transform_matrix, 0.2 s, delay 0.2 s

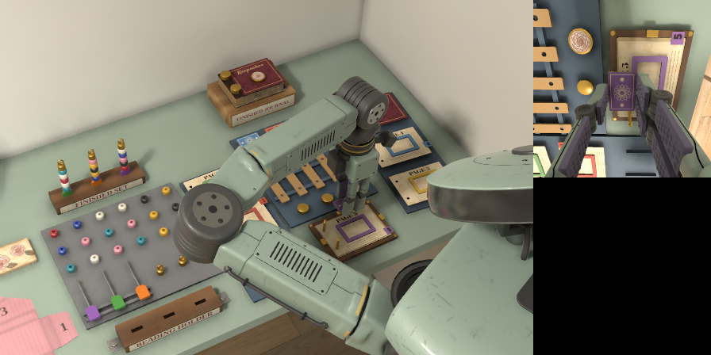R 545 -257 66, 1 0 -100, -93 36 -1, 29. Base. Camera -27 692 1328, 42 -52 -74, -76 -64 2
matrix: -0.364 -0.931 0.008 0.545 -0.931 0.364 -0.001 -0.257 -0.002 -0.008 -1.000 0.066; gripper: 0.029
base: 0.000 0.000 0.000

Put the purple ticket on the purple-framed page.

matrix: -0.364 -0.931 -0.002 0.511 -0.931 0.364 0.001 -0.246 -0.001 0.002 -1.000 0.045; gripper: 0.026
